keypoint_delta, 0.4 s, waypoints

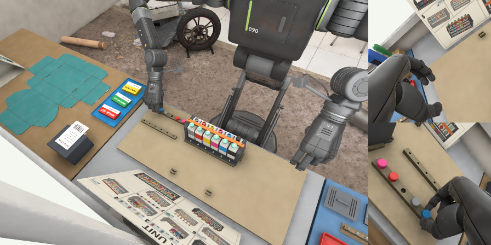R -166 738 574, 0 100 0, -25 0 -97, 4, tips 15 32 124, 16 60 125, 6 44 71, -10 40 63, -21 39 56. L 281 568 256, 0 100 0, 54 0 84, 40, tips 15 -19 124, 24 -74 125, 6 -74 125, -10 -41 66, -22 -39 59. Base. Camera 772, -7 83 56, 100 8 0

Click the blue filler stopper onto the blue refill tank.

R500464500500501496502501504t501506498i501495499m500500496r500500496l500500497 L500500500498500496502500504t500500500i500500500m500500500r500500499l500500500 B500500500
